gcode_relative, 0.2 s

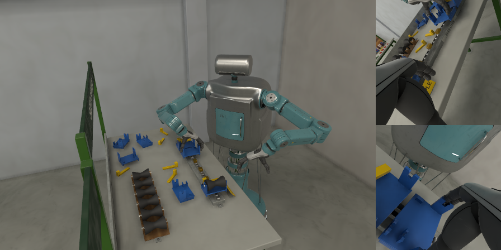R 416 -98 80, 0 -5 -100, -79 61 -3, 96, tips 13 -16 121, 20 105 124, 4 100 125. L 441 297 87, 0 0 -100, -34 94 0, 96, tips 15 22 118, 21 -115 119, 5 -115 120. Base. Camera 1491 703 849, -72 -55 -42, -59 81 -5

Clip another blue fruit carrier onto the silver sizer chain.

T1 G91 G1 X1.1 Y0.2 Z4.3 A0.0 B0.0 C0.0 S90.2
